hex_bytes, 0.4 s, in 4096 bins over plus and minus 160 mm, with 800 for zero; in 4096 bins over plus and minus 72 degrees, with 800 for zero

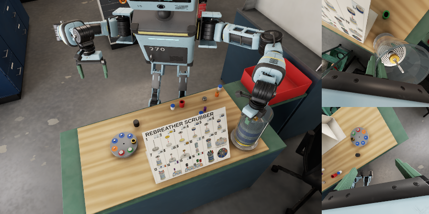R -368 709 782, -1 97 -26, -100 -1 2, 110. L 370 825 562, 0 100 0, 80 0 60, 5. Base. Camera 1084, -4 78 62, 100 5 0

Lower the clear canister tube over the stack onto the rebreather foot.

8008008008008008000008087FD891800800800FF0800800800
